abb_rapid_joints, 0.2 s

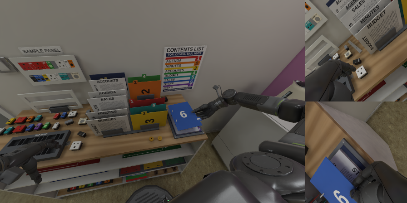R joints 46 91 -72 83 142 -58 64, 372 -466 80, 26 94 -23, 17 -28 -94, 0, tips 16 42 123, 21 54 125, 4 51 124, -12 48 121, -27 49 108. L joints 71 84 -75 137 63 -58 40, 359 267 144, 0 0 -100, -94 34 0, 96, tips 15 12 123, 21 -106 124, 4 -106 125, -13 -107 122, -28 -104 102. Torso joints 331. Base. Camera 74 -36 580, 67 -31 -67, -41 -91 1
T_ROB_R: MoveAbsJ [46.0,91.2,-72.4,82.7,141.7,-58.2,63.6], vmax, fine, tool0;
T_ROB_R: g_MoveTo 0.0;
T_ROB_R: Set_thumb [15.8,42.0,123.2];
T_ROB_R: Set_index [20.5,53.8,125.1];
T_ROB_R: Set_middle [4.1,50.6,124.4];
T_ROB_R: Set_ring [-11.7,47.9,121.2];
T_ROB_R: Set_little [-26.5,49.2,108.3];
T_ROB_L: MoveAbsJ [71.0,83.8,-74.7,136.8,62.7,-58.2,39.6], vmax, fine, tool0;
T_ROB_L: g_MoveTo 96.0;
T_ROB_L: Set_thumb [15.1,12.0,123.1];
T_ROB_L: Set_index [21.1,-105.7,124.2];
T_ROB_L: Set_middle [4.0,-106.2,125.3];
T_ROB_L: Set_ring [-12.5,-106.9,121.5];
T_ROB_L: Set_little [-28.1,-104.4,102.2];
Set_torso [331.2];
Set_base [0.0,0.0,0.0];

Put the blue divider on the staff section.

T_ROB_R: MoveAbsJ [45.1,90.3,-73.3,81.6,143.6,-57.3,61.3], vmax, fine, tool0;
T_ROB_R: Set_thumb [15.8,74.1,105.2];
T_ROB_R: Set_index [19.3,29.9,112.2];
T_ROB_R: Set_middle [5.0,40.8,118.9];
T_ROB_R: Set_ring [-11.3,45.4,120.0];
T_ROB_R: Set_little [-26.2,49.3,108.2];
Set_base [0.0,-0.1,0.0];
